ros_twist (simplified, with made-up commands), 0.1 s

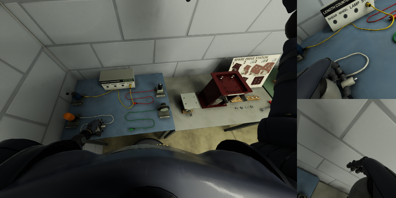R 598 -126 623, 0 0 -100, 100 0 0, 96, tips 15 -12 123, 21 106 124, 4 106 125, -13 107 122, -28 104 102. L 280 338 -5, 6 -19 -98, -98 -20 -2, 2, tips 18 -34 105, 18 -59 107, 7 -43 70, -10 -40 62, -21 -39 56. Base. Head 0 62. Camera 114 0 743, 47 0 -88, 0 -100 0

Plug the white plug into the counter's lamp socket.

right_twist: {linear: {x: 0.000, y: 0.000, z: 0.000}, angular: {x: 0.00, y: 0.00, z: 0.00}}
right_gripper: {position: 0.096}
right_thumb: {thumb_x: 0.000, thumb_y: 0.000, thumb_z: 0.000}
right_index: {index_x: 0.000, index_y: 0.000, index_z: 0.000}
right_middle: {middle_x: 0.000, middle_y: 0.000, middle_z: 0.000}
right_ring: {ring_x: 0.000, ring_y: 0.000, ring_z: 0.000}
right_little: {little_x: 0.000, little_y: 0.000, little_z: 0.000}
left_twist: {linear: {x: 0.000, y: 0.000, z: 0.000}, angular: {x: 0.00, y: 0.00, z: 0.00}}
left_gripper: {position: 0.000}
left_thumb: {thumb_x: 0.001, thumb_y: -0.009, thumb_z: -0.007}
left_index: {index_x: 0.000, index_y: 0.000, index_z: 0.000}
left_middle: {middle_x: 0.000, middle_y: 0.000, middle_z: -0.019}
left_ring: {ring_x: 0.000, ring_y: 0.001, ring_z: -0.018}
left_little: {little_x: 0.000, little_y: 0.000, little_z: 0.000}
cmd_vel: {linear: {x: 0.000, y: 0.000}, angular: {z: 0.00}}
head: {pan: 0.00, tilt: 0.00}
